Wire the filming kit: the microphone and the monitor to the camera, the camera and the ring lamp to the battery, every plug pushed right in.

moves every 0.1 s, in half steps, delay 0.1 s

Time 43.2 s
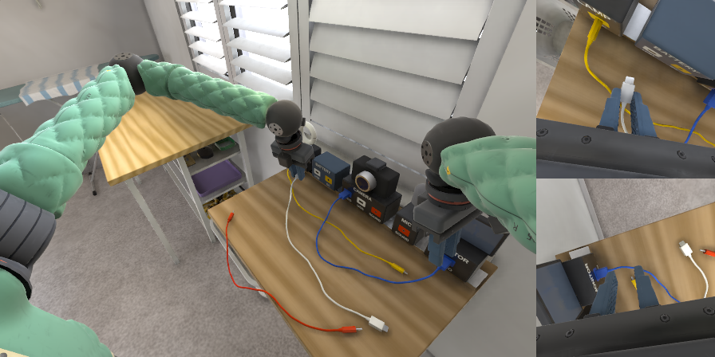C539 R565616322510598482414500449025e542530210 L506632406514598515575500434016e385556449

L519508507500526500500
L519514507500520500500
L518518508501514499500
L514514506501508499500
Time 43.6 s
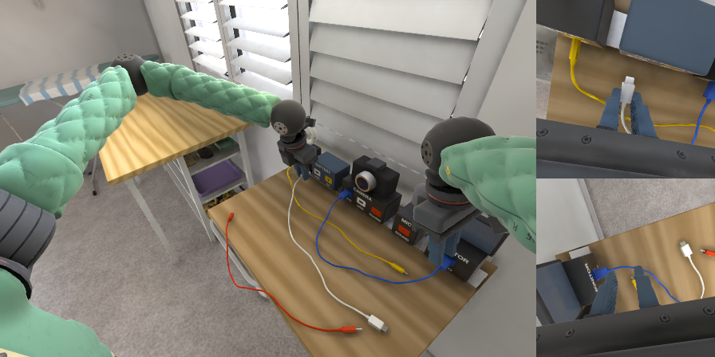C539 R565616322510598482414500449025e542530210 L510634408516598512561500421016e387557449

L507508505500504500500
L503502500
hold
L499496499
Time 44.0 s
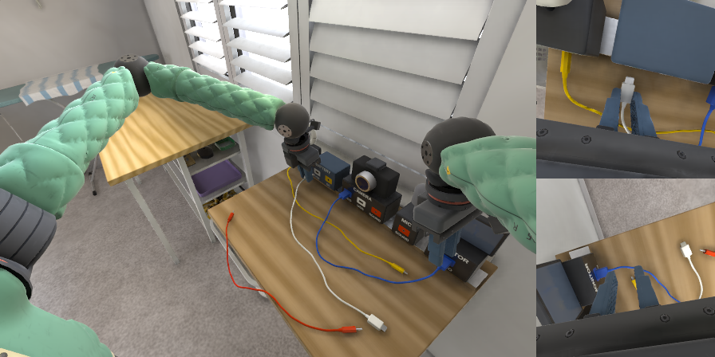C539 R565616322510598482414500449025e542530210 L513637409517598512558500418016e388558449

hold
hold
L503496500500502500500e513496499
L506496503e517494498
L508496506501502499500e517496498
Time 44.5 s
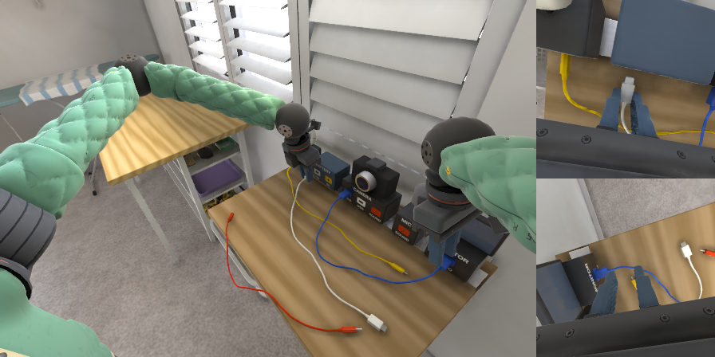C539 R565616322510598482414500449025e542530210 L513637410517598511557500418016e388557449

L508498506e521498497
L510496505
L510496505
L508496503
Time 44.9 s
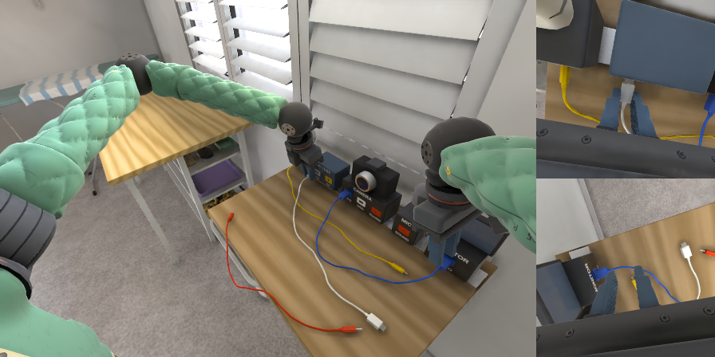C539 R565616322510598482414500449025e542530210 L515637411517598512557500418016e390556449

L508496503
L511496506
L514496509
L512496508
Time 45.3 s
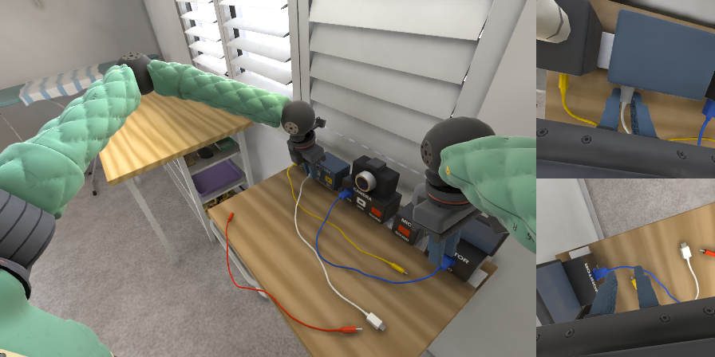C539 R565616322510598482414500449025e542530210 L517637412517598512556500417016e391556449

L511496506
hold
hold
hold
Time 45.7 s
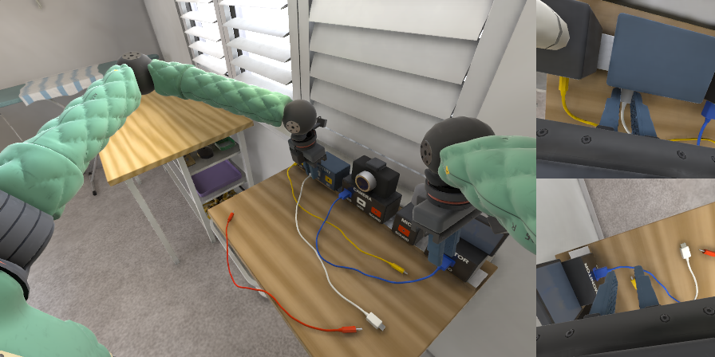C539 R565616322510598482414500449025e542530210 L517637413516598511556500417016e392556449

L503496500
L496496496
hold
L496496496
hold
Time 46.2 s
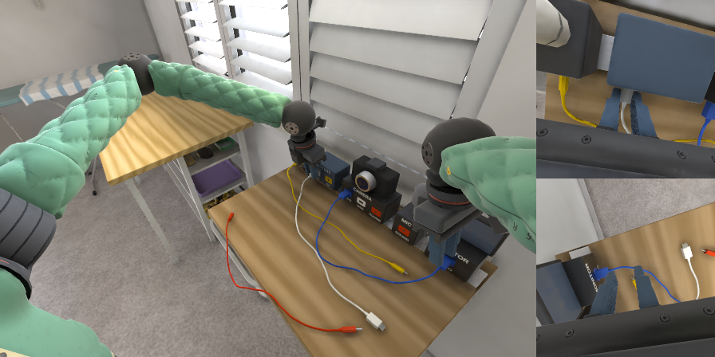C539 R565617322510598482414500449025e542530210 L517637413517598512557500418016e391557449

hold
hold
hold
L497496497
L501496499499500501512
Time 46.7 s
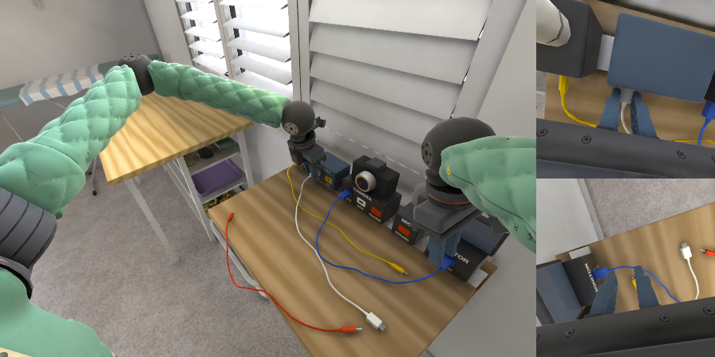C539 R565616322510598482414500449025e542530210 L517637413518598512556500417016e391557449

hold
hold
hold
hold
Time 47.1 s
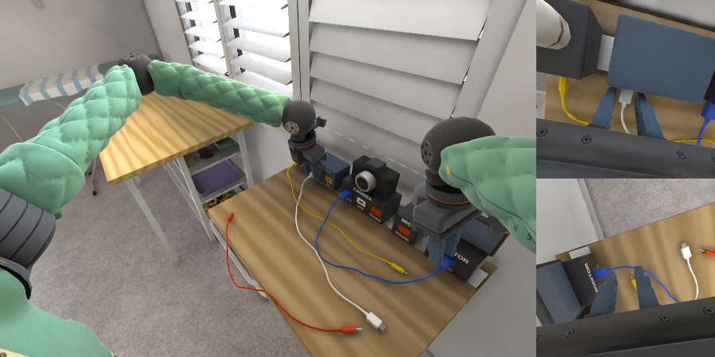C539 R565616322510598482414500449025e542530210 L517637413517598512556500417028e391557449

hold
R493502504500498500500 L496488496
R487510512500496500500 L493480495500500500504
R477524529500492500500 L486466496
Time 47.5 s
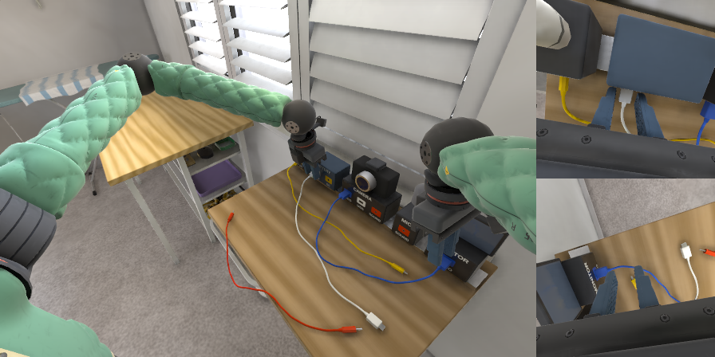C539 R564617323510598482414500449025e542530210 L517636412517598512556500417028e391557449

R470534541500490500500 L476454500500500500520e484492501
R464542546500488500500 L461440514e462494502
R464544544500486500500 L448432526501500499520e446502503
R471550534501486499500 L436426536e430512504
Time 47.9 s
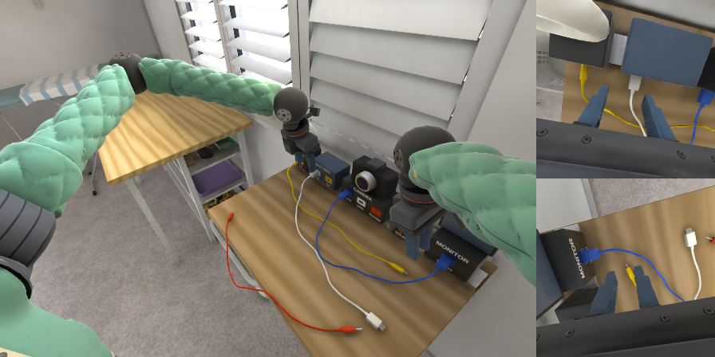C539 R558625331511598482418499442025e542533218 L511627415517598512556500417058e385555449

R482548522501486499500 L431424540500500500520
R491550508500486500500 L431426543
R499546501500488500500 L431424543501500501517
R501532499501492501500e503526516 L437428541
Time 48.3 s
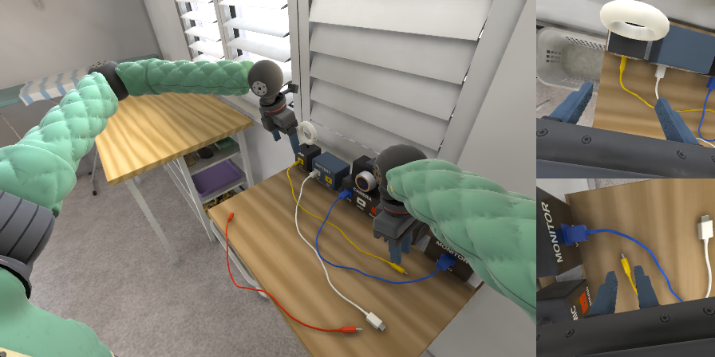C539 R555636335514598484424499435025e543539224 L498612423518598512556499417098e368560450

R500520497501494501500 L443434535501500501505
L458450525
L471468513
L487482504
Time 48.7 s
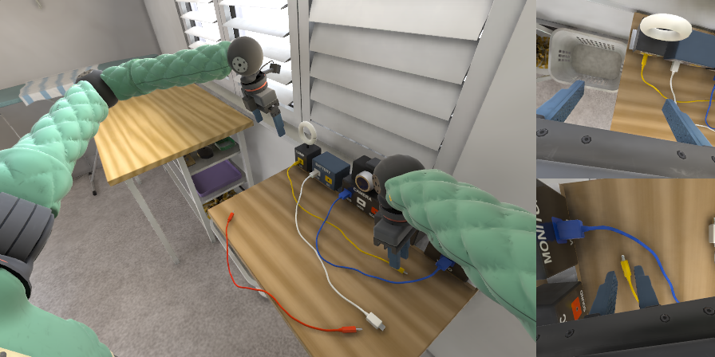C539 R555640336513598484427499432025e543542224 L487600430517598512556500417110e356564449

hold
L499496499500500500500
hold
R497498497
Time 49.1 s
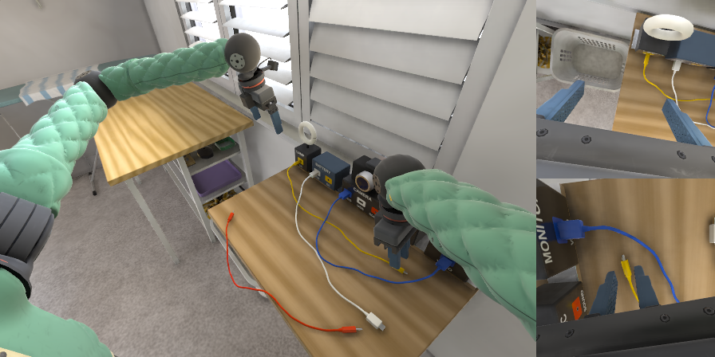C539 R556640336513598485427499432025e543542224 L486599431517598512556500417110e354565449

R497504497500498497500
R497514497500494497500
R497522500
R499524499500496500500
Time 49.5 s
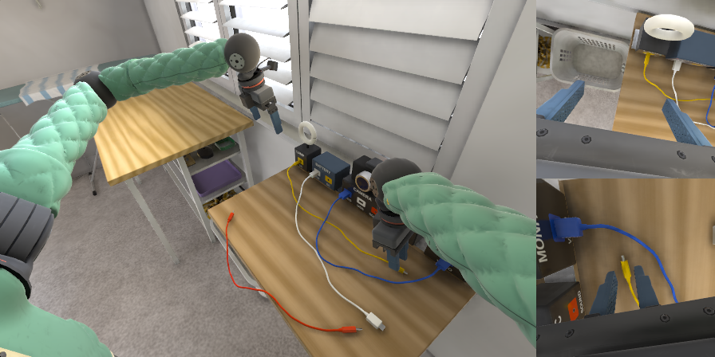C539 R555642336515598485429500430025e543542225 L486599431517598512556500417110e354565449

R499520499
R499514496
hold
hold
